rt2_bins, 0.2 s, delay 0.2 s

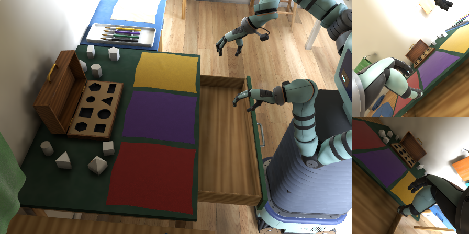R 541 -140 1024, -1 0 -100, 100 -2 -1, 49, tips 13 9 105, 18 71 106, 4 71 105. L 500 84 967, 47 -2 -88, -88 4 -47, 50, tips 13 -8 105, 18 -71 105, 3 -71 106. Base. Camera 750 801 1728, -2 -65 -76, -100 -3 5

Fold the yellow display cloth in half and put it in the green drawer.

0 142 131 117 128 128 128 97 128 128 128 128 128 128 128 128 128 152 128 129 129 153 128 96 128 128 128 128 128 128 128 128 128 128 128 128
